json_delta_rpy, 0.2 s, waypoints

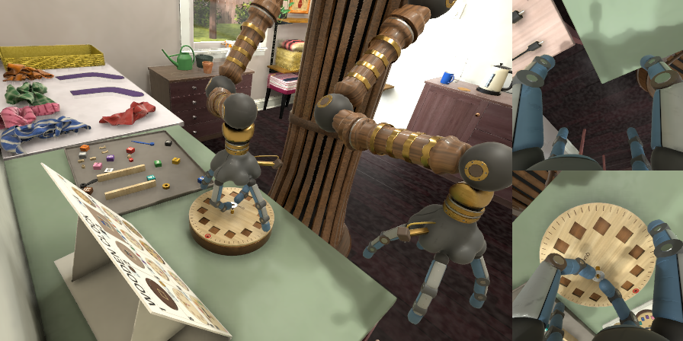R 643 -41 70, 0 0 -100, 98 -18 0, 16, tips 0 -18 163, 121 0 174, 0 18 163, -122 0 174. L 629 439 106, 0 0 -100, 0 -100 0, 195, tips 0 110 179, 110 0 179, 0 -110 179, -110 0 179. Base. Camera 1187 284 603, -76 -37 -54, -50 86 10

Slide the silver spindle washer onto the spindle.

{"right": {"position": {"x": -0.2, "y": -0.3, "z": -10.3}, "grip": 0.01, "thumb": {"thumb_x": 0.0, "thumb_y": 3.5, "thumb_z": -2.3}, "index": {"index_x": -0.2, "index_y": 0.0, "index_z": 0.1}, "middle": {"middle_x": 0.0, "middle_y": -4.7, "middle_z": -3.0}, "ring": {"ring_x": -0.7, "ring_y": 0.0, "ring_z": -0.5}}, "left": {"position": {"x": 0.0, "y": 0.1, "z": -0.1}}, "base": {"forward": 0.0, "left": 0.1, "turn_left": 0.0}}
